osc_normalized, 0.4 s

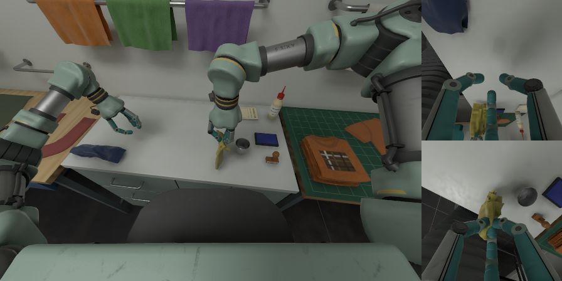R 407 -44 592, 0 -2 -100, -9 -100 2, 0, tips 0 -12 147, 6 4 146, -5 4 146. L 525 334 528, -4 -38 -92, 91 37 -19, 32, tips 0 24 147, 21 -12 147, -21 -12 147. Base. Head 0 52. Camera 102 1 973, 62 0 -79, 0 -100 0

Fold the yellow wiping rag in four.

[-0.002, 0.007, -0.020, -0.145, 0.019, 0.000, 0.85, 0.000, 0.000, 0.000, 0.000, 0.000, 0.000, 0.000, 0.000, 0.000, 0.000, 0.000, 0.000, 0.000, 0.000, 0.000, 0.54, 0.000, 0.000, 0.000, 0.000, 0.000, 0.000, 0.000, 0.000, 0.000, 0.000, 0.000, 0.000, 0.000, 0.000]
